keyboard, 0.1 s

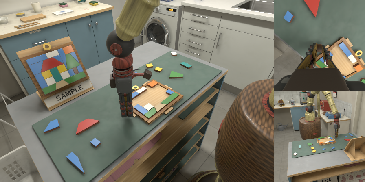R -57 487 478, -1 100 1, -7 -1 100, 19. Camera 545, -2 63 77, 100 4 0

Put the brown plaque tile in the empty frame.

> d18 r4 w13 e5 x4
